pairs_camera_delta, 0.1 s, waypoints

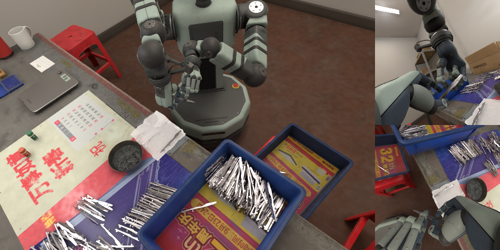R -29 -86 738, 43 -5 90, -28 94 19, 0, tips 14 31 90, 16 46 91, 6 37 56, -9 35 50. L -9 -89 740, -21 98 5, -25 -11 96, 9, tips 12 -24 104, 13 -54 105, 6 -37 62, -8 -34 56. Camera 1348, -12 -59 -80

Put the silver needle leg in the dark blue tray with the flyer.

R: position x=+0 y=+1 z=+0 rotation rx=-0.4 ry=+0.0 rz=-0.1 thumb thumb_x=+0 thumb_y=+2 thumb_z=-1 index index_x=+1 index_y=-3 index_z=-2 middle middle_x=+0 middle_y=+0 middle_z=-1 ring ring_x=+0 ring_y=+0 ring_z=+0 | L: position x=-1 y=+0 z=+1 grip=-1 thumb thumb_x=+0 thumb_y=+0 thumb_z=+0 index index_x=+0 index_y=+0 index_z=+0 middle middle_x=+0 middle_y=+0 middle_z=+0 ring ring_x=+0 ring_y=+1 ring_z=+0
